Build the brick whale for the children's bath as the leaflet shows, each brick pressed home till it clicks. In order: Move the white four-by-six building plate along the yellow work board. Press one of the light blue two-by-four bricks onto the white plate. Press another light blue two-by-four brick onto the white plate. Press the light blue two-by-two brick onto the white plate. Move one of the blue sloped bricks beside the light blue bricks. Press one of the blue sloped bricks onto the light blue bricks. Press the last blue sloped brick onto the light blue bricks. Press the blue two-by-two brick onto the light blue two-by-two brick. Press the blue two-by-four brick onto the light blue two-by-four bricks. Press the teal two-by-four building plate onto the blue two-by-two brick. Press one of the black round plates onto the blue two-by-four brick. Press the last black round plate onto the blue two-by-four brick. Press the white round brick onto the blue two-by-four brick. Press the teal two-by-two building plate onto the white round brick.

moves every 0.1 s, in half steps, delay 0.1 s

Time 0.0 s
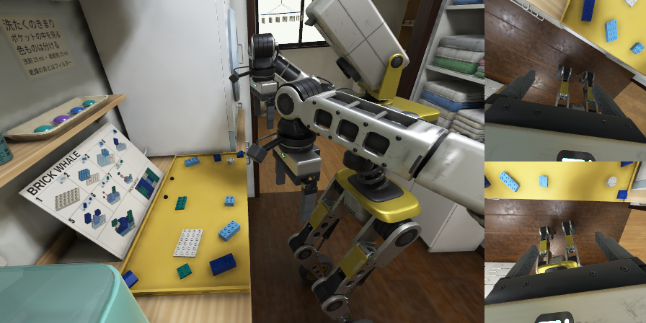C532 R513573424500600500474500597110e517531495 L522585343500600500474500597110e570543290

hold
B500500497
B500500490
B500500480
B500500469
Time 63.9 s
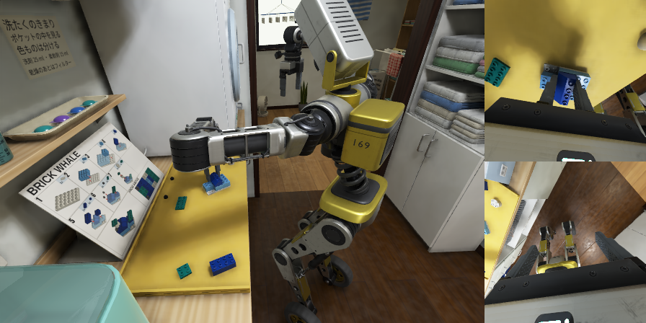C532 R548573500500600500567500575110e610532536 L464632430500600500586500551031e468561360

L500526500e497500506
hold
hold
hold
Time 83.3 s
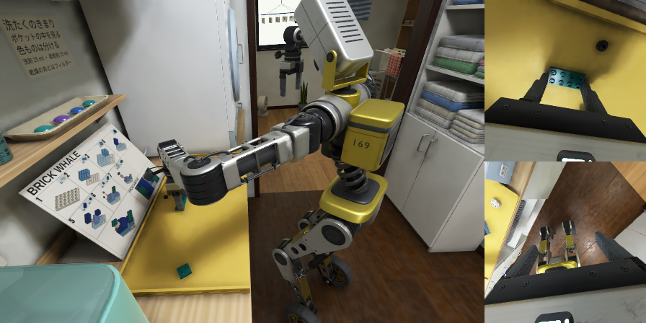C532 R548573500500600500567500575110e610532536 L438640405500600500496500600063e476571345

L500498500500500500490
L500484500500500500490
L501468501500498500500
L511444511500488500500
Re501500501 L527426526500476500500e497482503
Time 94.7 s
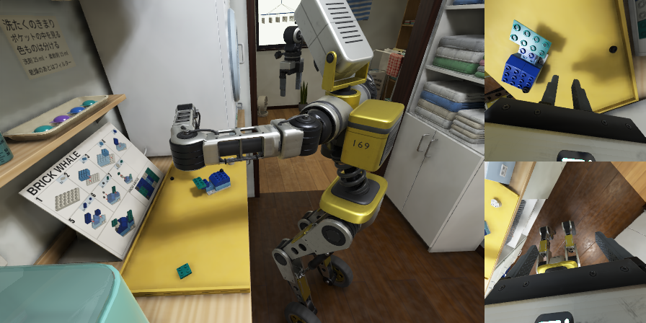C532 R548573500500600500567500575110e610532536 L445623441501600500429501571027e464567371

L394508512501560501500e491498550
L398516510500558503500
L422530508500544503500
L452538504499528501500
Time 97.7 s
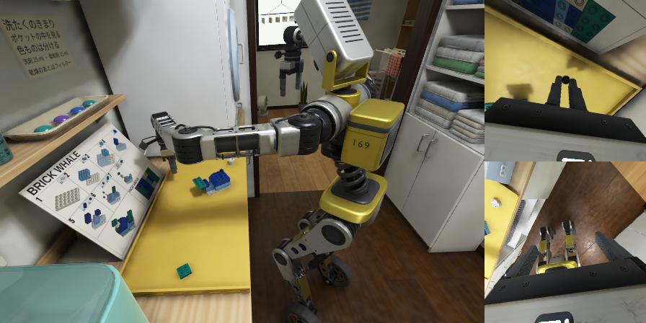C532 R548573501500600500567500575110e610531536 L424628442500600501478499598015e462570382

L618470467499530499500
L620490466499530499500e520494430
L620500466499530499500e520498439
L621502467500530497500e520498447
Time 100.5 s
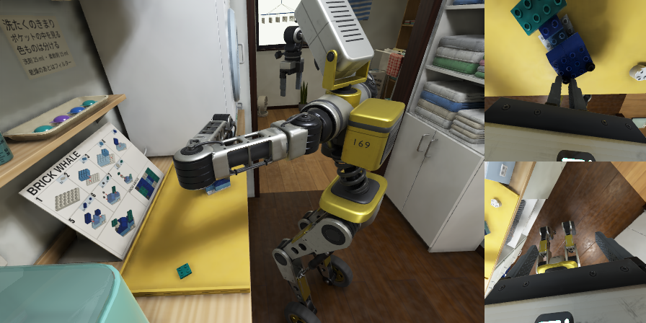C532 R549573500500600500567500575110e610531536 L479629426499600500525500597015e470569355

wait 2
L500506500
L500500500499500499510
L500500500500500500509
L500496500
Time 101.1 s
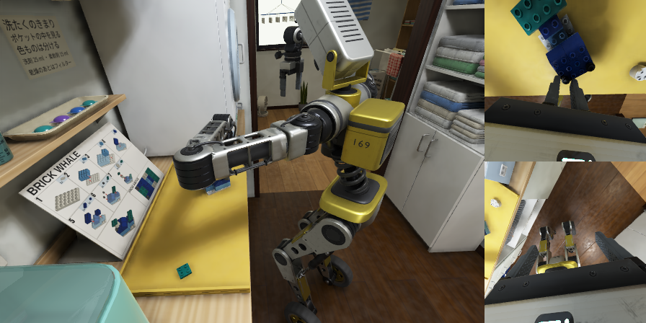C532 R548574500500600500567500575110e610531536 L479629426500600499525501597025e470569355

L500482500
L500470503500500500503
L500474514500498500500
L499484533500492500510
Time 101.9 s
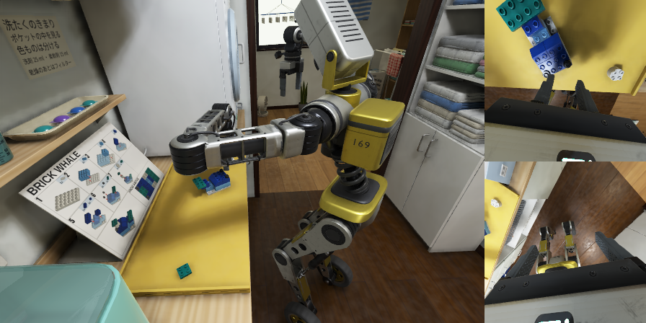C532 R548573500500600500567500575110e610531536 L479623437500600500517500599042e465566369

L499510605501474501500
L500522600501476501500
L500532578503482500500
L499538547501490499500
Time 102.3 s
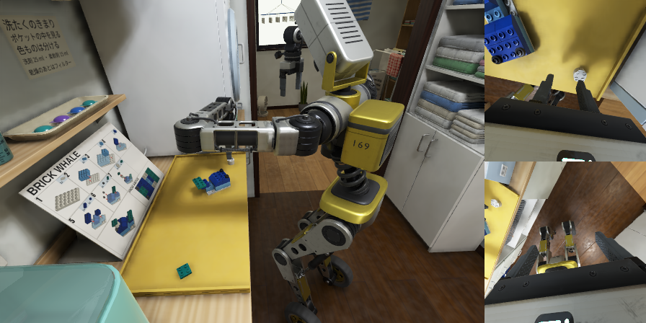C532 R548573500500600500567500575110e610532536 L479625462500600499496501600045e462566392

L499530518500496500500
L500518506
L500508500
hold
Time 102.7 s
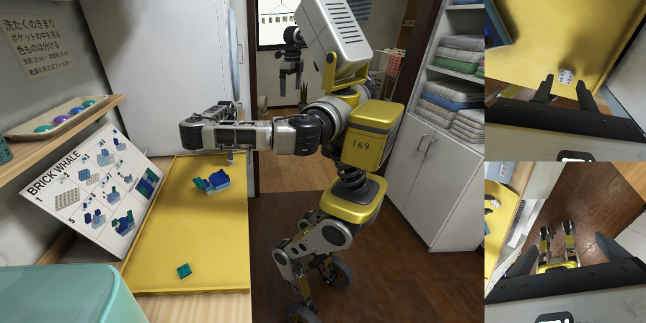C532 R548573500500600500567500575110e610532536 L479631468500600499491501600045e462569399

hold
hold
L499512501
L497524500
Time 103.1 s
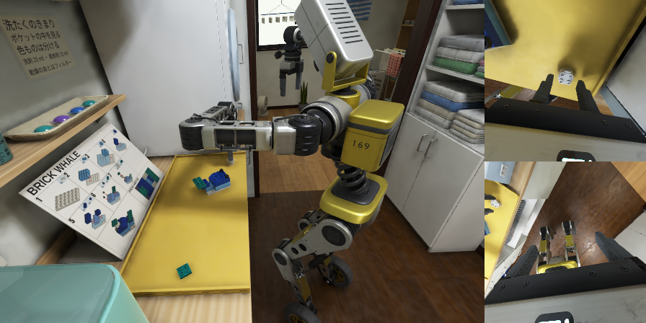C532 R548573500500600500567500575110e610532536 L479632468500600500491500600045e462570399

L499528499
L500522500
L500512500
L500506500500500500460
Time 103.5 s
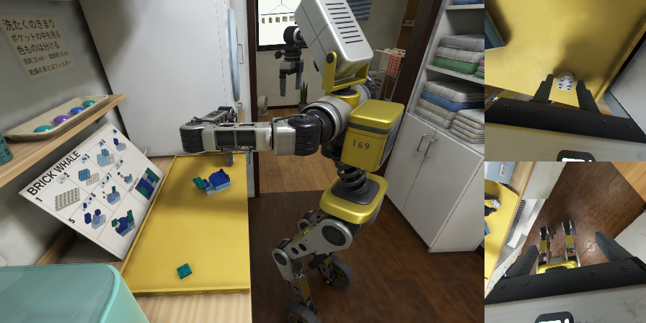C532 R548573500500600500567500575110e610532536 L479637468500600500491500600045e463572399

L500502500500500500460
L500500500500500500469
hold
L500498500
L500486500
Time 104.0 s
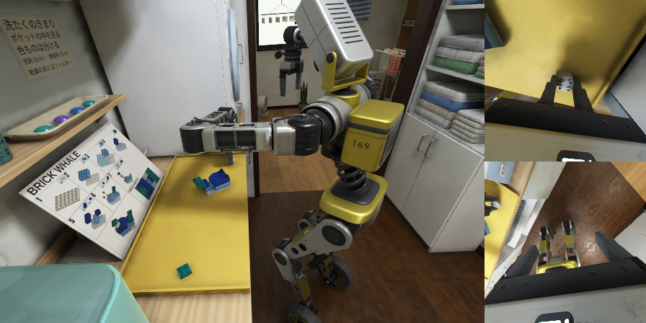C532 R548573500500600500567500575110e610532536 L479637468500600500491500600030e463572399

L500470497500498500500
L498450482500494500500
L494438460500486500500
L486438420500474500500e499468415
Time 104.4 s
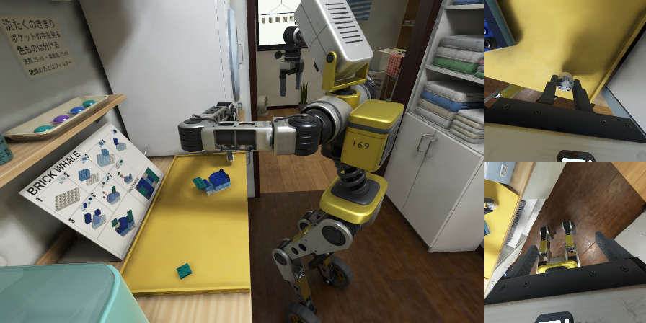C532 R548573501500600500567500575110e610532536 L478629466500600500488500599030e462570397

L483448386500462500500e507474384
L481470370500456500500e518492364
L481490376499458499500e529504369
L486500405499468499500
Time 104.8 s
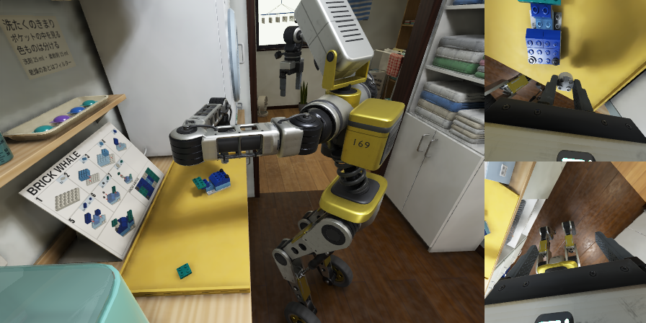C532 R548573500500600500567500575110e610531536 L474620442500600501461499592030e464565374

L492504439499480499500
L495508473497490500500
L497514492
L500512500
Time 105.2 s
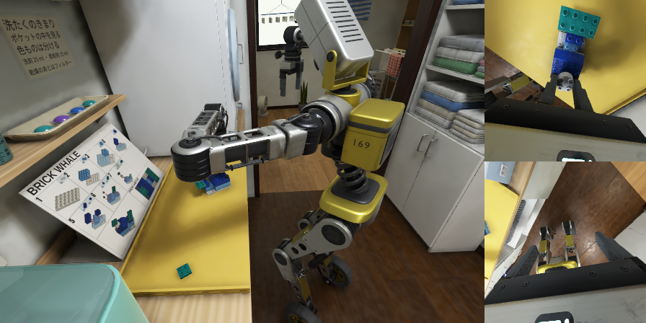C532 R548573500500600500567500575110e610531536 L473621431500600500449500586030e468566359

L500506500
hold
hold
hold
L500508500
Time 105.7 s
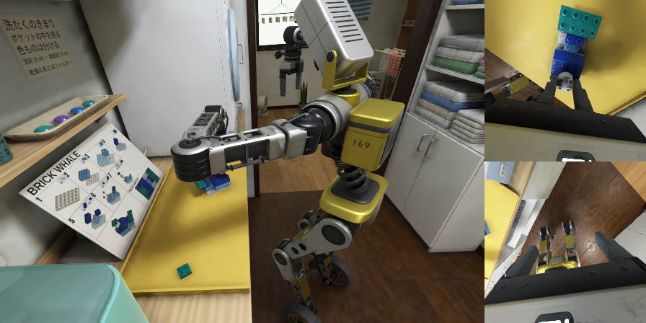C532 R548573500500600500567500575110e610531536 L473623431500600499449501586030e468567359

L500516500500502500500
L500516500
L500512500
L501512501
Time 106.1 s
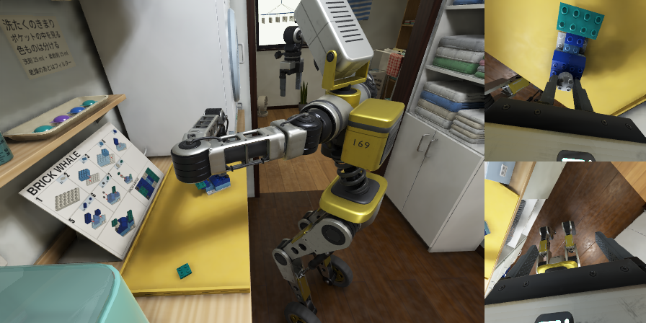C532 R548573500500600500567500575110e610531536 L473625431500600499450501587030e468567359

L501518501
L500524500501500499500
L501524499
L501526499
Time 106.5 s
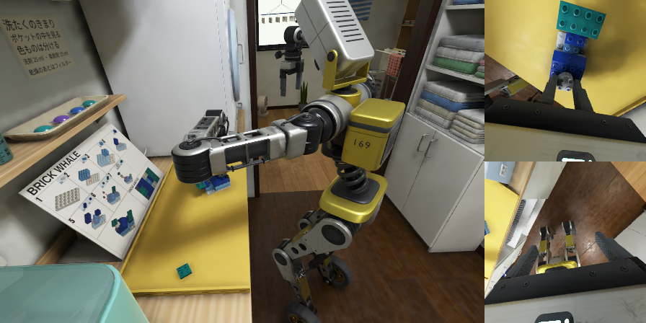C532 R549573500500600500567500575110e610531536 L473626431500600500450500587030e468568359

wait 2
L501516499
L501508499
L501504499
L501500499499500499510
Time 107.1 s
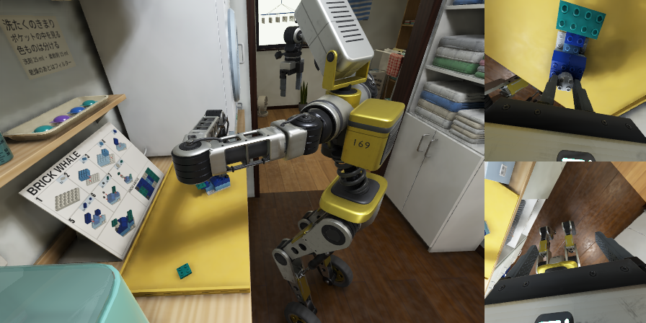C532 R548574500500600500567500575110e610531536 L473626431500600500450500587030e468568359

hold
hold
hold
L501496501
L501482501
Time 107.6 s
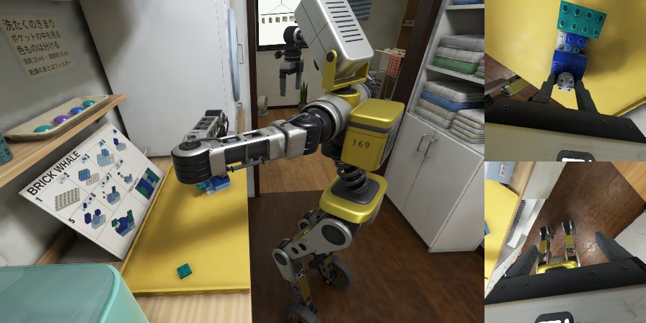C532 R548573500500600500567500575110e610531536 L473626431500600500450500587040e468568359

L499466499
L495470482
L491482461500500500503
L485492421
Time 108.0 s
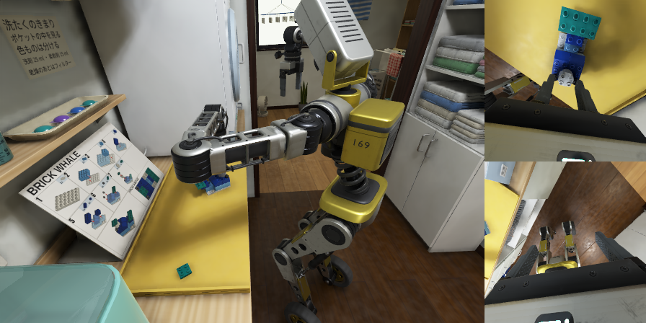C532 R548573501500600500567500575110e610531536 L472621429500600500450500587040e469567357

L477498389500498500503
L474500372
L474500372
L474500372500498500500e602518418
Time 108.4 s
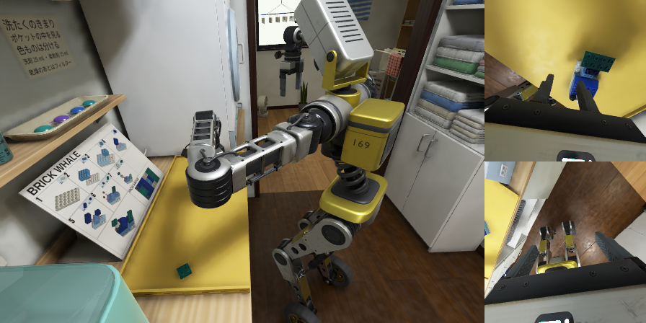C532 R548573500500600500567500575110e610531536 L468620408500600500449500586044e483569338

L472500370e601522433
L472500370e594522449
L474502372
L474502372497498500500
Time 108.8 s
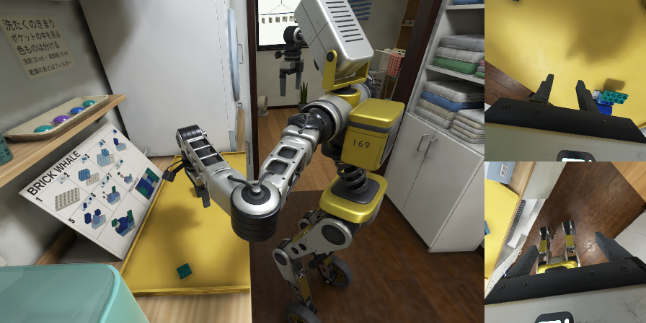C532 R548573500500600500567500575110e610531536 L462620380500600501448500586044e504573322

L474504372
L474522372e555506484
L474544377e539512491
L479548407500498500500
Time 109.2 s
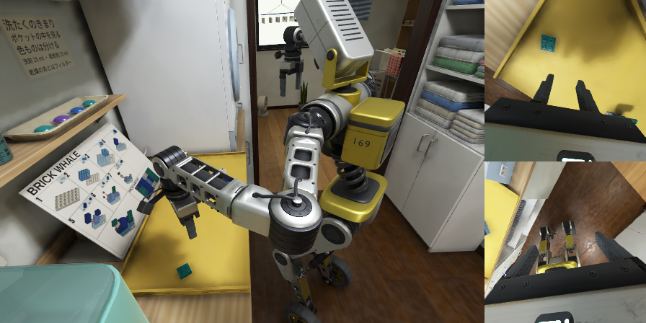C532 R548573501500600500567500575110e610531536 L456622353500600500447500585044e518574317

L486542442
L494530475499500501500
L497516494
L499506501
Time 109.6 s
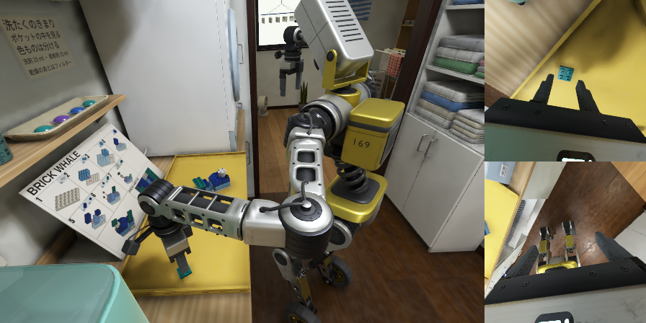C532 R548573500500600500567500575110e610531536 L453631338501600500447500585044e522576316

hold
hold
L501518501
L501534501
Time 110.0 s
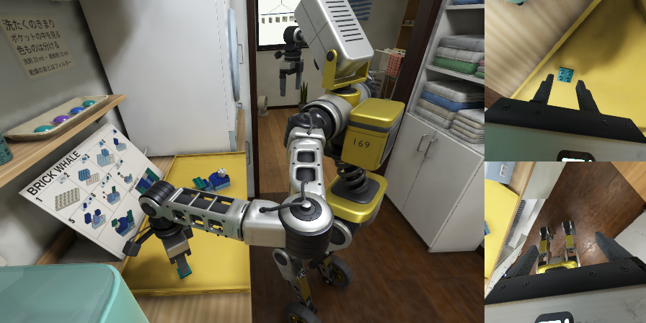C532 R548573500500600500567500575110e610531536 L453632338500600500447500585044e522576316

L500536500
L499530501
L500520500
L500508500
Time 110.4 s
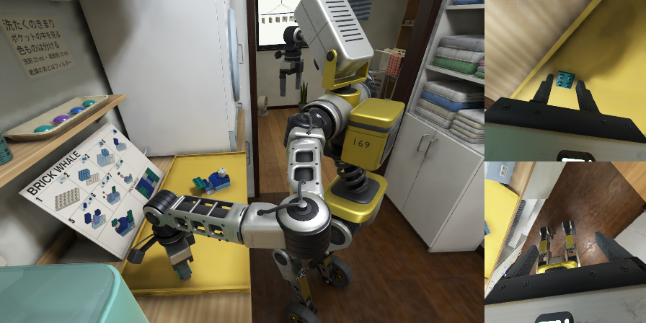C532 R548573500500600500567500575110e610531536 L453639339500600500447500585044e521576316

L500502500e503508500
L500502500500500500460
L500500500500500500460
L500500500500500500464
